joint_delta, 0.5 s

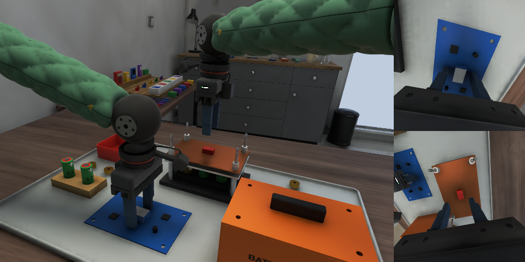R joints 105 29 -105 85 -77 83 -37, 882 -95 167, 0 0 -100, 100 1 0, 45. L joints 104 25 -115 109 -84 68 -9, 691 -16 24, 0 0 -100, -100 0 0, 50. Torso joints 516. Camera 333 -270 389, 86 33 -38, 38 -93 5

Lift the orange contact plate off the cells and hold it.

R498497500497497497500500 L500501500500500500500500
